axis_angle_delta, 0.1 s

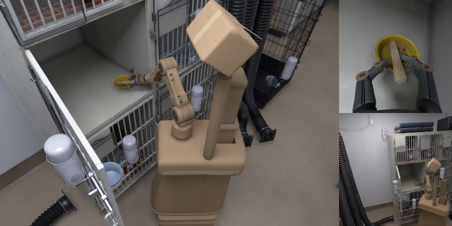R 360 -366 979, 75 -43 -50, -37 -90 23, 31, tips 0 -23 122, 10 18 122, -10 26 123. Camera 146 831 1973, -2 -69 -73, -100 2 0

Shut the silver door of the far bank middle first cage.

position: 0.0 0.0 0.1; gripper: 3.6; thumb: 0.0 -0.3 0.0; index: 0.0 0.6 0.1; middle: 0.0 -0.1 0.0
